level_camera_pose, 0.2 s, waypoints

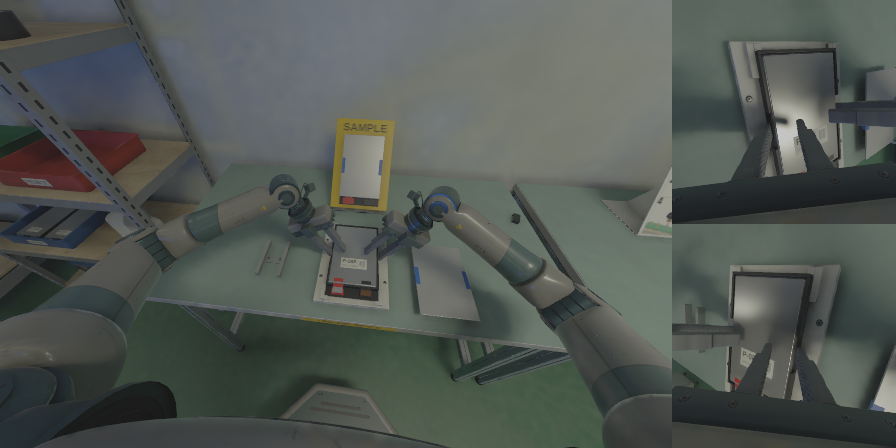R 120 581 407, -50 86 6, 86 50 -10, 39. L -1 581 422, 49 87 -5, 86 -49 -10, 40. Base. Camera 623, 0 74 67, 100 0 0
R530645352450586506586550490039 L500645355549587495586451490040 B500500500

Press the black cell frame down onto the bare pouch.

R532645352450586506586551490039 L498645356549587495586450490040
